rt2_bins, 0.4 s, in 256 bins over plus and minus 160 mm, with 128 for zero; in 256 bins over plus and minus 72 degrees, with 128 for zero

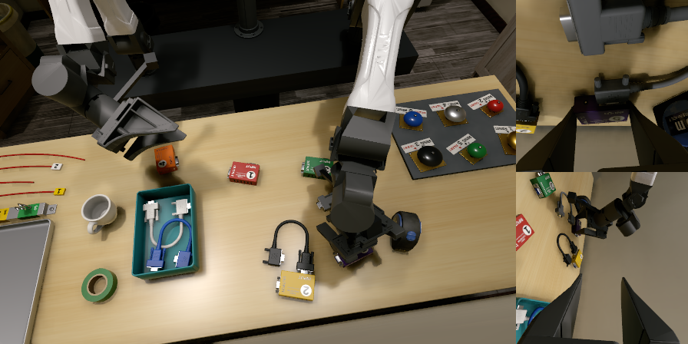R 408 -178 197, 64 74 -21, 32 -1 95, 49. L 609 118 22, 54 16 -83, -28 96 0, 65. Camera 746 -53 609, -48 2 -87, 14 99 -6

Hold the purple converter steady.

0 128 128 128 128 128 128 89 124 130 130 129 131 128 70
